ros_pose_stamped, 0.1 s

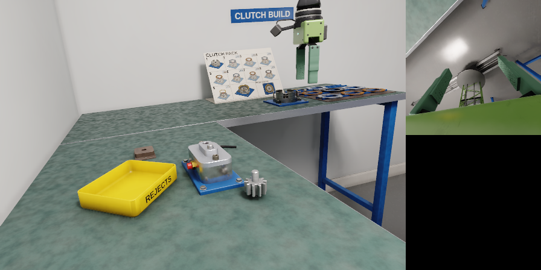R 674 -223 178, 0 0 -100, 0 -100 0, 104. Base. Camera 897 550 260, 9 -95 -29, -99 -7 -8
pose: {position: {x: 0.6739, y: -0.2226, z: 0.1781}, orientation: {x: -1.000, y: 0.000, z: -0.001, w: 0.002}}
gripper: {position: 0.1040}
base: {forward: 0.0000, left: 0.0000, turn_left: 0.000}

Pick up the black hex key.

pose: {position: {x: 0.6750, y: -0.2211, z: 0.1776}, orientation: {x: -1.000, y: 0.000, z: 0.000, w: 0.000}}
base: {forward: 0.0018, left: -0.0072, turn_left: -0.020}
